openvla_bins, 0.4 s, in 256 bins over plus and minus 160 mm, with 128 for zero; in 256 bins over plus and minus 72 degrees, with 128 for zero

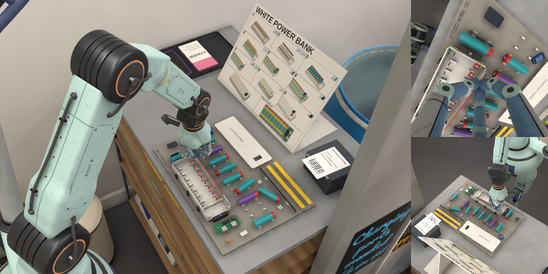R -27 48 1292, 3 56 83, 84 -46 28, 0, tips 0 -9 146, 5 4 146, -6 4 145. Base. Camera 1062, 0 -67 -74

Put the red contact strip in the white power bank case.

129 134 133 128 128 129 0 128 128 128 128 128 128 128 128 128 128 128 128
